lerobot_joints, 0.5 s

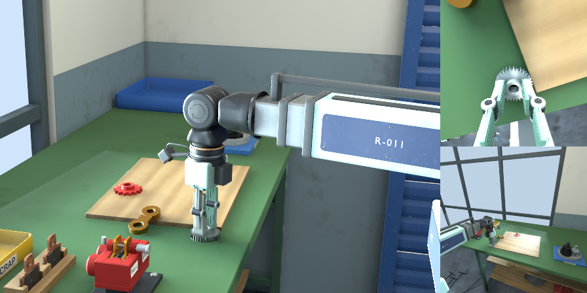R joints 15 90 28 30 0 -90 3, 554 -131 847, 1 -1 -100, -31 -95 0, 24. Torso joints 583. Base. Camera 283 982 1350, 21 -93 -29, -97 -22 2
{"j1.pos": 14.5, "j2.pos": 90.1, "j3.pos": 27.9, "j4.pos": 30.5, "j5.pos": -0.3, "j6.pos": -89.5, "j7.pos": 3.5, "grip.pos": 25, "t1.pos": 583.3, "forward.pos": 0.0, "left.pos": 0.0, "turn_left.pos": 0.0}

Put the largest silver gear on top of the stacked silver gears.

{"j1.pos": 15.7, "j2.pos": 94.6, "j3.pos": 31.4, "j4.pos": 34.0, "j5.pos": -0.3, "j6.pos": -93.9, "j7.pos": 2.2, "grip.pos": 15, "t1.pos": 583.4, "forward.pos": -0.2, "left.pos": 0.0, "turn_left.pos": 0.0}
